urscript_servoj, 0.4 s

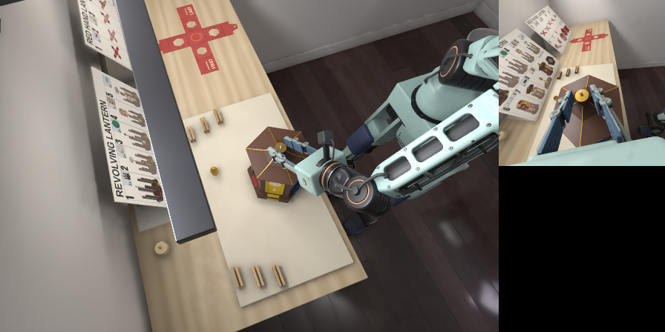R joints -53 35 -33 109 -44 58 -52, 506 -9 213, 22 -79 -58, -96 -27 -1, 40. Torso joints 406. Base. Camera 692 307 893, -12 -40 -91, -94 34 -3
servoj([-0.9281, 0.6130, -0.5736, 1.9105, -0.7603, 1.0155, -0.9003])
rq_move(181)
set_torso([0.406])
set_base([0.000, 0.000, 0.0000])

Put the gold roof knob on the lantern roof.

servoj([-0.8909, 0.5547, -0.5680, 1.8659, -0.7374, 1.0554, -0.9900])
set_base([0.000, 0.000, 0.0002])
